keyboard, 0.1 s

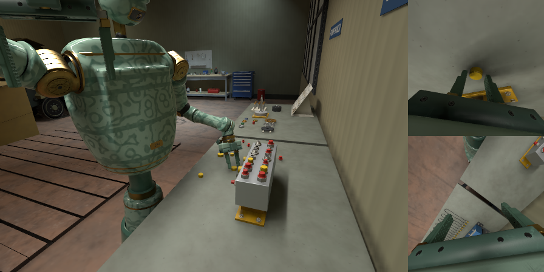R -201 12 313, 0 100 0, 88 0 47, 110. L 133 510 944, 15 91 -39, 92 1 39, 39. Base. Camera 1395, -1 34 94, 100 4 0

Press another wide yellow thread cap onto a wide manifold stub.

L> f1
